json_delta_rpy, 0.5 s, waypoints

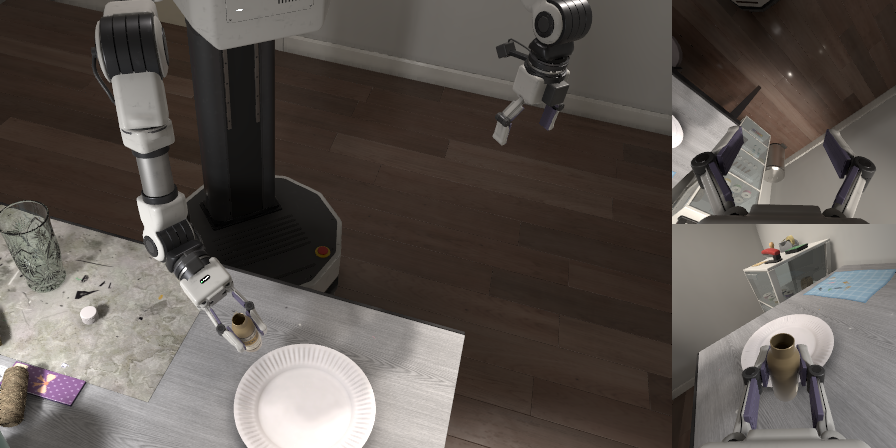R 745 -313 97, 92 27 -27, 20 -94 -26, 32. L 681 248 284, 0 0 -100, 0 100 0, 96. Camera 1295 -514 939, -60 38 -71, 47 88 7

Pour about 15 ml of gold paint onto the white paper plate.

{"right": {"position": {"x": 96.5, "y": 71.5, "z": -4.2}, "rotation": {"roll": 24.8, "pitch": 8.2, "yaw": -1.8}, "grip": 0.23}, "left": {"position": {"x": -0.7, "y": -0.2, "z": 0.0}, "rotation": {"roll": -0.1, "pitch": 0.0, "yaw": 0.0}}}
